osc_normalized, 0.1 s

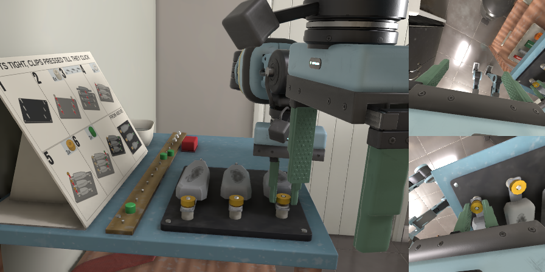R 409 -82 51, 0 0 -100, 94 -33 0, 24. L 492 207 182, 0 0 -100, 0 -100 0, 110. Base. Camera 640 464 303, -16 -95 -25, -99 15 3

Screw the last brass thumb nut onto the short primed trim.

[0.000, 0.000, 0.000, 0.000, 0.000, -0.316, 1.00, 0.000, 0.000, 0.000, 0.000, 0.000, 0.000, -1.00, 0.000, 0.000, 0.000]
